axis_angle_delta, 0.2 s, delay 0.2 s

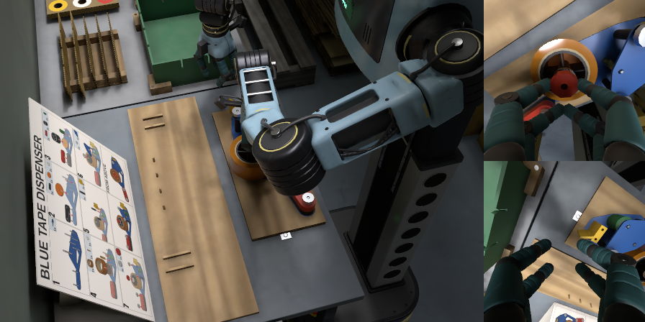R 334 -241 131, 0 0 -100, -50 87 0, 32, tips 19 -24 131, 19 24 131, -19 23 131, -19 -23 131. L 289 -34 101, -7 4 -100, -47 -88 0, 27, tips 19 22 130, 19 -22 131, -19 -7 126, -19 5 125. Base. Camera 524 728 1063, -15 -59 -79, -97 26 -1

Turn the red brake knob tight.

right position: 0.0 0.0 0.0; gripper: 3.1; thumb: 0.0 0.0 0.0; index: 0.0 0.0 0.0; middle: 0.0 0.0 0.0; ring: 0.0 0.0 0.0
left position: 1.5 0.9 0.0; rotation: 0.00 0.00 -1.00 58.5; gripper: 1.3; thumb: 0.0 -1.6 -0.5; index: 0.0 2.5 -1.0; middle: 0.0 0.7 -0.4; ring: 0.0 -0.7 -0.3
base: 0.0 0.0 0.0
